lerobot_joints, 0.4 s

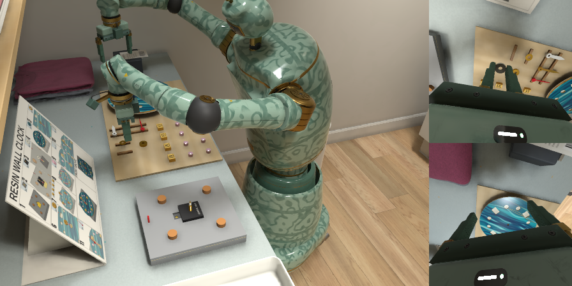R joints 146 55 -112 83 -114 123 -133, 583 -383 160, 1 1 -100, -90 -43 -1, 110. L joints 127 18 -94 76 144 -117 98, 614 86 109, 0 1 -100, 0 -100 -1, 23. Torso joints 126. Base. Camera 668 1103 820, -25 -76 -60, -95 31 1
{"right_j1.pos": 146.3, "right_j2.pos": 54.9, "right_j3.pos": -112.4, "right_j4.pos": 83.0, "right_j5.pos": -114.0, "right_j6.pos": 123.4, "right_j7.pos": -132.8, "right_grip.pos": 100, "left_j1.pos": 127.0, "left_j2.pos": 18.5, "left_j3.pos": -93.9, "left_j4.pos": 76.5, "left_j5.pos": 143.8, "left_j6.pos": -117.2, "left_j7.pos": 97.7, "left_grip.pos": 21, "t1.pos": 125.7, "forward.pos": 0.0, "left.pos": 0.0, "turn_left.pos": 0.0}

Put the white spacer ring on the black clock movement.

{"right_j1.pos": 146.0, "right_j2.pos": 54.9, "right_j3.pos": -112.4, "right_j4.pos": 83.0, "right_j5.pos": -113.9, "right_j6.pos": 123.1, "right_j7.pos": -132.6, "right_grip.pos": 100, "left_j1.pos": 127.6, "left_j2.pos": 36.6, "left_j3.pos": -92.9, "left_j4.pos": 93.6, "left_j5.pos": 145.3, "left_j6.pos": -120.2, "left_j7.pos": 98.7, "left_grip.pos": 0, "t1.pos": 127.4, "forward.pos": 0.2, "left.pos": -0.2, "turn_left.pos": 0.0}
